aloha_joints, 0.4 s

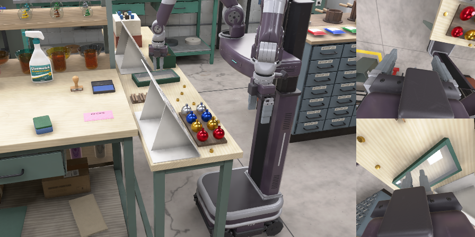R joints 18 31 38 89 -2 22 -82, 417 -308 98, 0 -1 -100, 92 -40 0, 22. L joints 60 16 25 104 0 36 -60, 239 499 225, 0 0 -100, 0 -100 0, 94. Torso joints 795. Base. Camera 834 1522 841, -24 -84 -49, -96 27 2
[1.049, 0.271, 0.436, 1.815, -0.002, 0.621, -1.047, 1.00, 0.315, 0.537, 0.663, 1.557, -0.036, 0.385, -1.439, 0.24, 0.795, 0.000, 0.000, 0.000]

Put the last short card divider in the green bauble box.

[1.050, 0.271, 0.435, 1.815, 0.000, 0.622, -1.050, 1.00, 0.068, 0.601, 0.649, 1.499, -0.004, 0.393, -1.530, 0.24, 0.795, 0.000, 0.000, 0.000]
